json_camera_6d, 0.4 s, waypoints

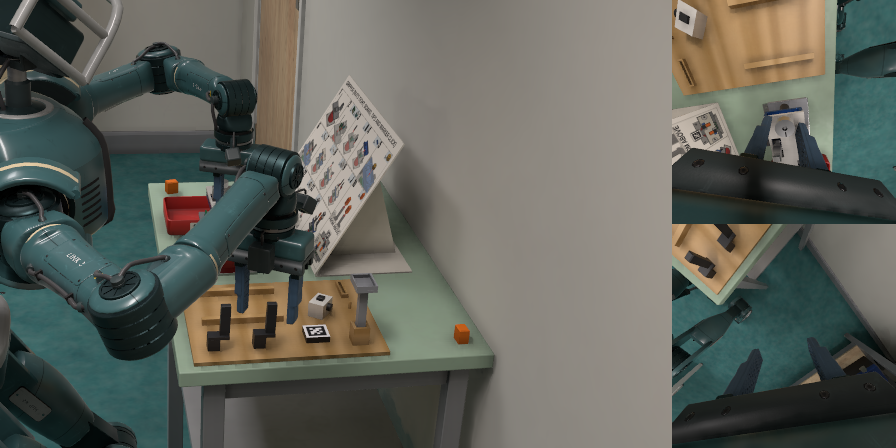R -96 118 1520, -7 91 42, 95 19 -25, 64. L -189 -29 1960, -7 90 42, -99 -13 11, 34. Base. Camera 930, 7 -91 -41
{"right": {"position": [-0.096, 0.118, 1.520], "rotation": [0.310, -0.376, 0.873, 0.948, 0.191, -0.254], "gripper": 0.064}, "left": {"position": [-0.189, -0.029, 1.960], "rotation": [-0.155, 0.409, -0.899, -0.985, -0.127, 0.112], "gripper": 0.034}, "base": [0.000, 0.000, 0.000]}

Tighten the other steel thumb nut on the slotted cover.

{"right": {"position": [-0.096, 0.118, 1.520], "rotation": [0.310, -0.376, 0.873, 0.948, 0.190, -0.255], "gripper": 0.063}, "left": {"position": [-0.189, -0.029, 1.960], "rotation": [-0.155, 0.409, -0.899, -0.985, -0.127, 0.112], "gripper": 0.000}, "base": [0.000, 0.000, 0.000]}
